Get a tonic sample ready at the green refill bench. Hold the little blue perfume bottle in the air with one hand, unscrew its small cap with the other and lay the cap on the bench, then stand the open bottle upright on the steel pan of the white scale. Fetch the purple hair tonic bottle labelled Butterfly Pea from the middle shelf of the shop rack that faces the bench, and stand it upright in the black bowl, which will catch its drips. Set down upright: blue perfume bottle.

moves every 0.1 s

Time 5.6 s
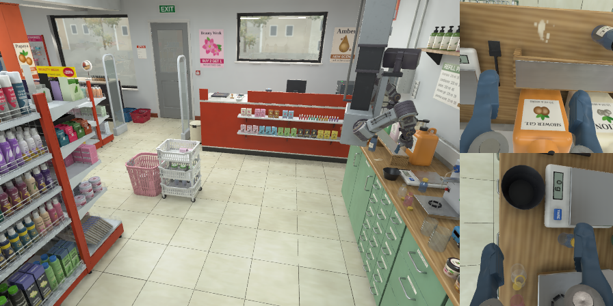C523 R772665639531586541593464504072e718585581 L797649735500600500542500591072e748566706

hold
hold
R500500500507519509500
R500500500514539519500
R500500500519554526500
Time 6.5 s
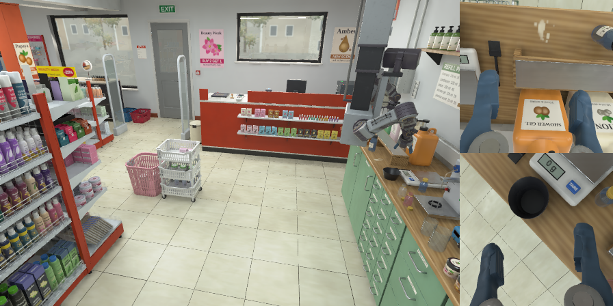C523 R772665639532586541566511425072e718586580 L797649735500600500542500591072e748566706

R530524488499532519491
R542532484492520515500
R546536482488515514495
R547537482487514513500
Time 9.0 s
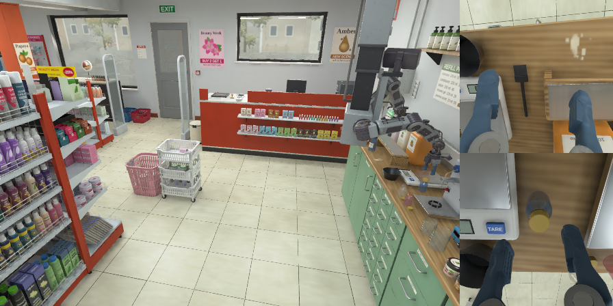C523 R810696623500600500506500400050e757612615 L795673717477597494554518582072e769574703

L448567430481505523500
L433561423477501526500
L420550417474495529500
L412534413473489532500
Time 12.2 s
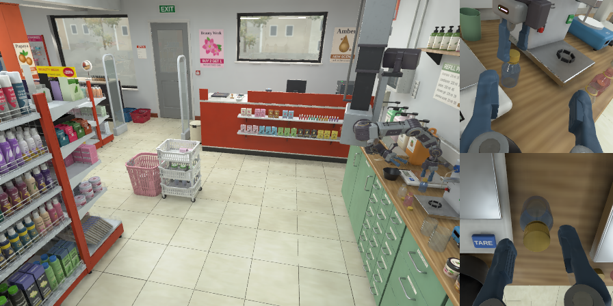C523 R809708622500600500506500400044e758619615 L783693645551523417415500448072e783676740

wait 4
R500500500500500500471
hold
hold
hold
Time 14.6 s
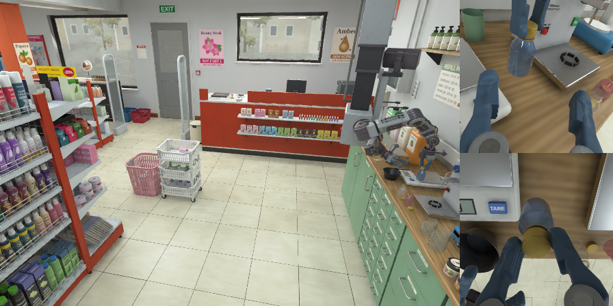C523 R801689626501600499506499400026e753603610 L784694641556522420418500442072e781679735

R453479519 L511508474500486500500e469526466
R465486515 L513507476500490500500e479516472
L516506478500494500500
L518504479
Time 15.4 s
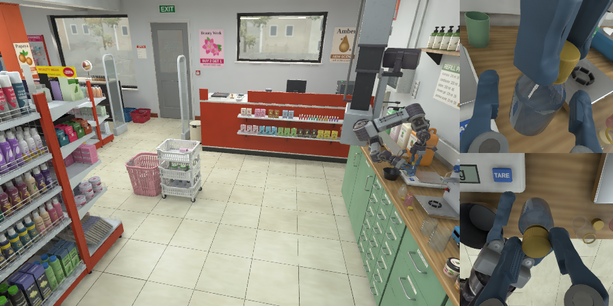C523 R790685631500600500506500400026e748595606 L792696628565522427425500433072e775684722

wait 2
L500500500500500500460
L500500500500500500460
L500500500500500500460
L500500499500500500460
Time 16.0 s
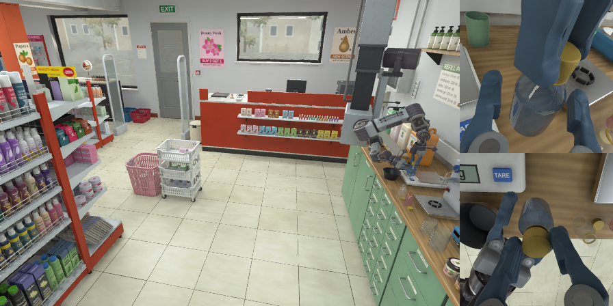C523 R790685631500600500506500400026e748595606 L792696628565522427425500433063e775684722

hold
hold
hold
hold
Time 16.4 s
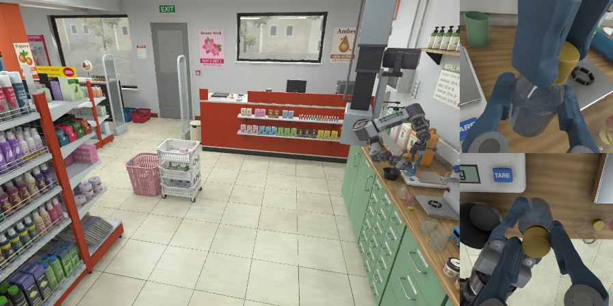C523 R790685631500600500506500400026e748595606 L792696628565522427425500433041e775684722

hold
hold
R500500500500488500500 L500500500500501500500
R500500500500466500500 L500500500500502500500
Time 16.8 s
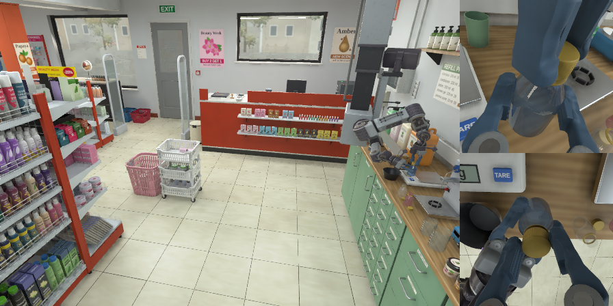C523 R790685631500600500508500400026e748595606 L792696628565522427426500433041e775684722

R499500499500445501500 L499500500500504500500
R499499500500432501500 L499499500500506500500
R500499500500429500500 L499499500500507500500
R500499500500429500500 L500499500500506500500
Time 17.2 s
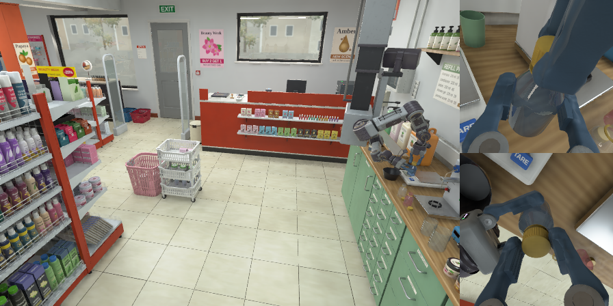C523 R790684631500600500569500428026e747592610 L792696628562522424422500437041e777682724

R500500499500429500500e495489518 L499500500500506500500
R500500499500429501500 L500500500500505500500
R500499500500429500500 L500499500500505500500
R500499500499429500500 L500499500500505500500
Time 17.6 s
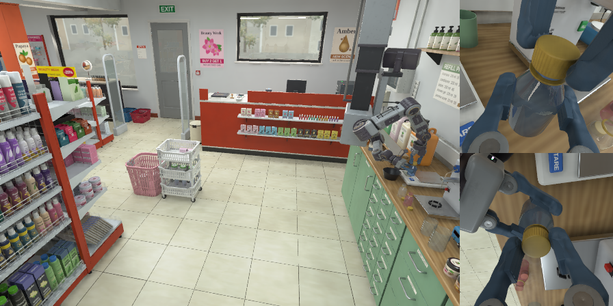C523 R790684631501600500600499502026e745588615 L792696628557523421419500442041e780680727

R499499500499429500500 L499500500500505500500
R500500500499429501500 L500500500500505500500
R500500499499430501500e499498511 L500500500500506500500
R500499499500430501500e500499505 L500500500500506500500
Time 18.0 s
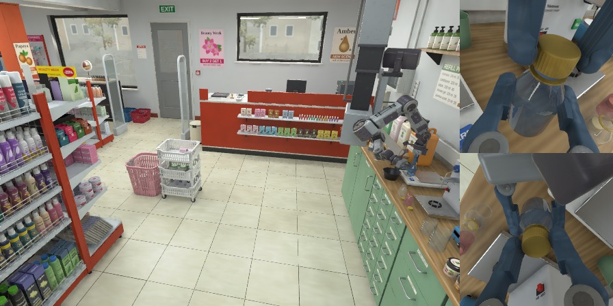C523 R790684631501600500567499574026e744587621 L792696628552522417415500447041e782679729

R500499499500430501500e500500501 L500500500500505500500
R499500499499429501500e500500501 L499500500500505500500
R499500500499429500500e500500501 L500500501500505500500
R499500500499429500500e500500500 L500500501500505500500
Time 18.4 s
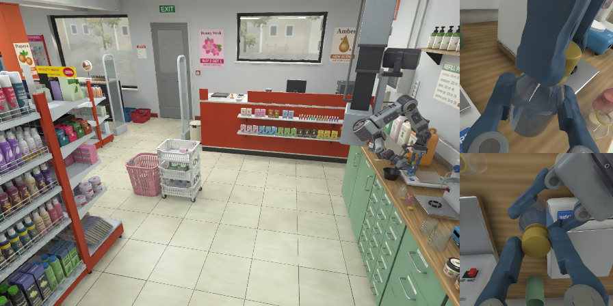C523 R790684631501600501492499600026e744587621 L791696627547522414412500452041e784676731

R500499499500429501500e500500500 L500500501500505500500
R500500499499429501500e500500501 L500500500500505500500
R500500499499429500500e500500501 L500500500500505500500
R500500499499429500500e500500503 L500500501500505500500
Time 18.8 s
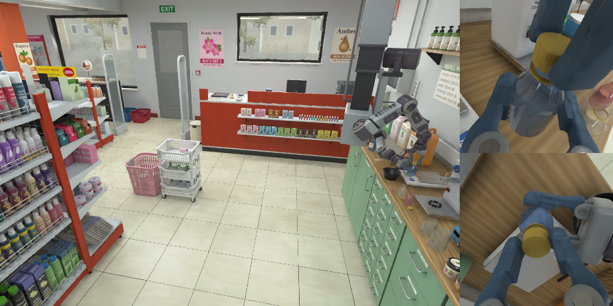C523 R790684631500600501421500562026e744587621 L791696627541522412409500457041e786674733

R500499499500429500500e500499503 L500500501500505500500
R500499499500429500500e500500503 L500500501500505501500
R500499499499429500500e500500501 L500500501500505501500
R499500500499429500500e500500501 L499500501500505500500
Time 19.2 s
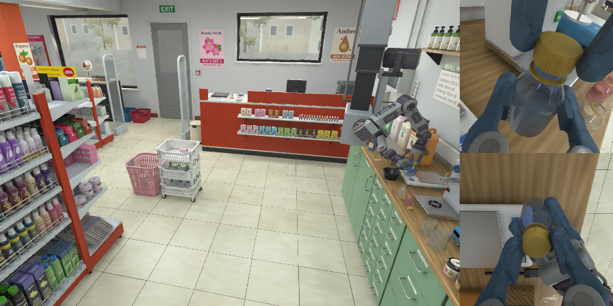C523 R790684631500600501400500495026e744586621 L791696627537522410407500462041e788672734

R499499500500429500500e500500502 L500499501500505500500
R500500499500429500500 L500500500500506500500
R500498499500442500500 L500500500
R500495499500464500500
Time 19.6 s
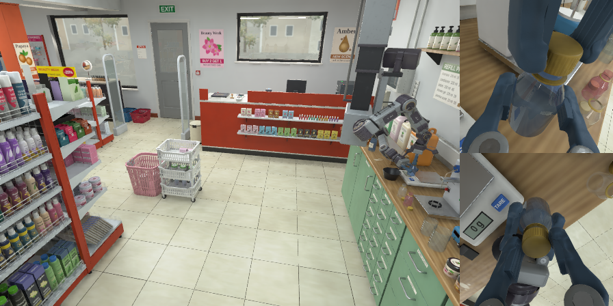C523 R790684631500600500442500419026e744586623 L791696627531523408405500469041e789670735

R500493500 L500500501
R500495500500495500500
hold
hold
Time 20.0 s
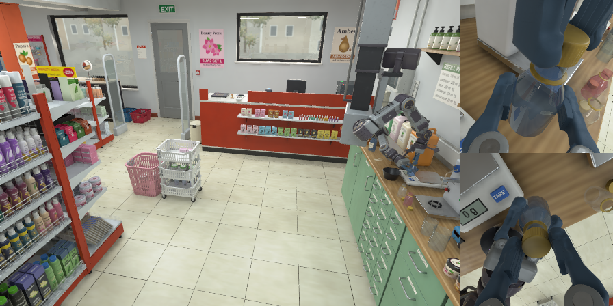C523 R790682631500600500454500411026e743585625 L791696627530523407405500469041e789670736

hold
R493493498500501500500
R486488495500504500500 L501499503
R472494490499508500500 L507496519499493500500
R463508488500511501500 L514493537499486500500
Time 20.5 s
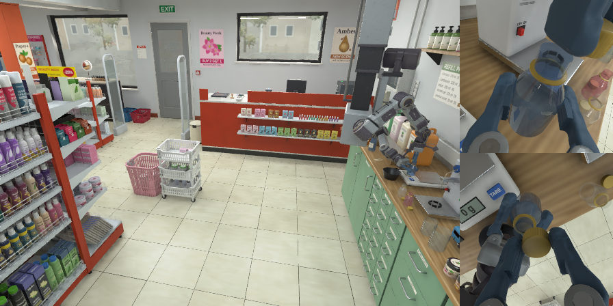C523 R786680629501600500450500413026e740582624 L792696629532522408405500468041e789670737

R467529490500510501500e503503489 L525489547499482500500e490498532
R479545494500508501500e518519491 L534487546500481500500e492494531
R492556497500506500500e530534490 L540489535500484499500
R498560499499505500500e533543489 L540494525500487499500
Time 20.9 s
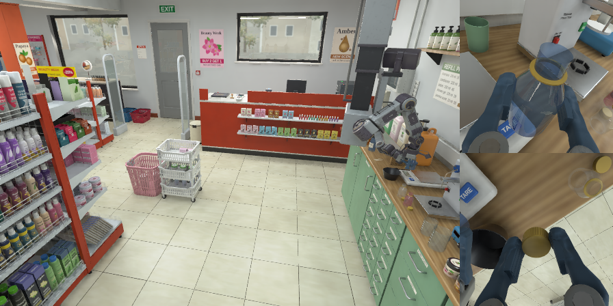C523 R778692627499600500442500419026e743586620 L802692643549522416414500450041e787668747

R499562500500505499500e532548489 L538499515500490500500
R499563500500505499500e529553487 L535503509500492500500
R500564500500505499500e526556490 L534505506500493500500
R500562500499504499500e521555494 L532507505500493500500
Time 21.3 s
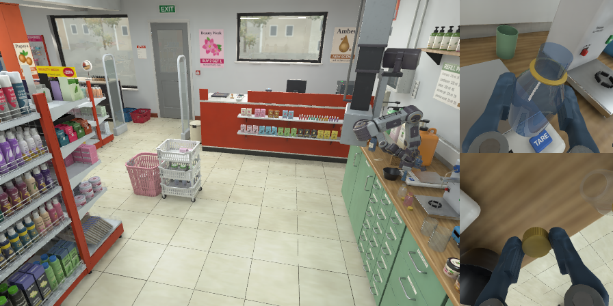C523 R777713627499600500437500422026e754603616 L814693647557522421419500441041e788666749

R500550500 L532507504500494500500
R500536500 L532507504500494500500
R500521500500501499500 L532507504500494500500
R500512500 L532507505500494500500
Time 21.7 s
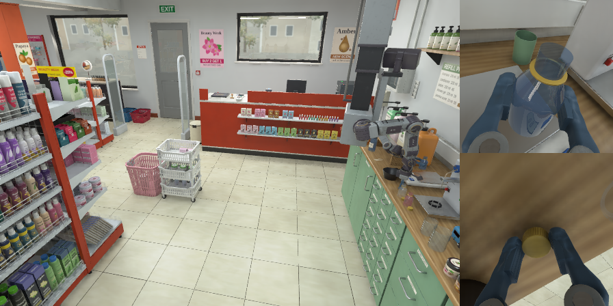C523 R777727627500600500435499424026e758616616 L825696648563522425423500436041e789665747

L532507505500494500500
R501502500500500500520 L530509504500494500500
L526513502500495500500
L521517500500496500500
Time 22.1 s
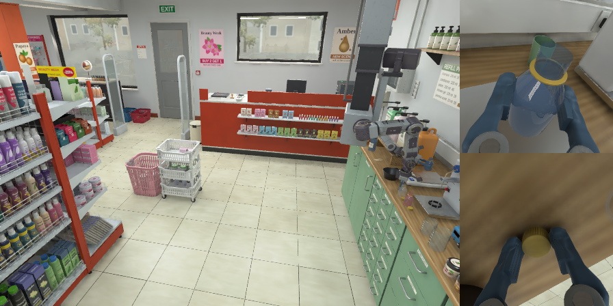C523 R778729627500600500435500424030e758617616 L835699649568522429428499431041e790666744

L515522498
L510526496
L505526497
R500498500 L502523498
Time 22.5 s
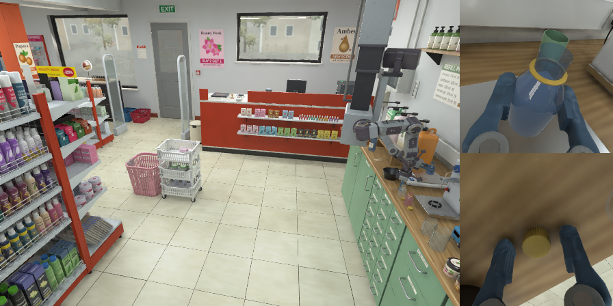C523 R778729627500600500435499424046e758617616 L839706648569521431429500429041e790669739

R500489500 L500517500
R500479500 L499511500
R500471500
R500470500
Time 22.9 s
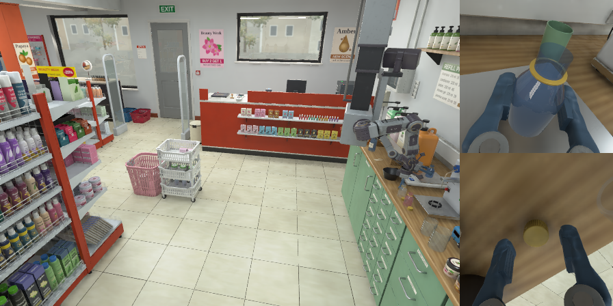C523 R777723627500600500435500424046e757612615 L839711648569522431429500429041e789670737

R500478500
R500488500
hold
hold
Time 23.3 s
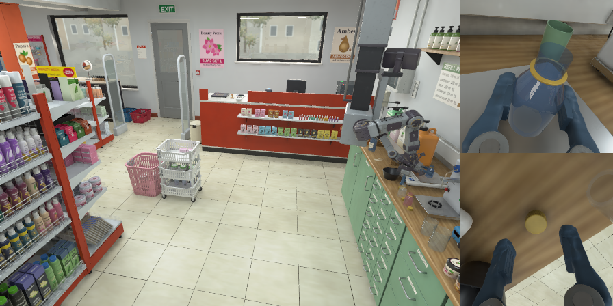C523 R777717627500600500435500424046e755607615 L839711648569522431429500429041e789670737

hold
R500500500 L500500500500500500532
hold
hold
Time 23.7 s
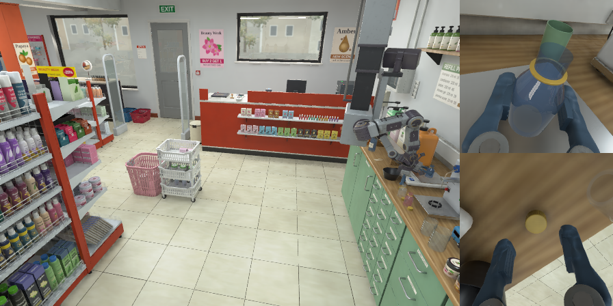C523 R777717627500600500435500424046e755607615 L839711648569522431429500429044e789670737

hold
hold
hold
hold
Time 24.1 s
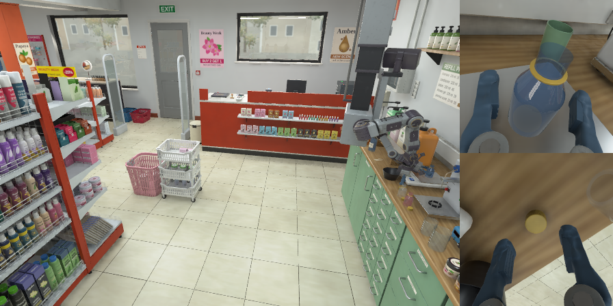C523 R777717627500600500435500424046e755607615 L839711648569522431429500429072e789670737

hold
R497499500 L498499502501500501500
R480493499 L487494512504499503500
R462485498 L475487523507499507500e499486534
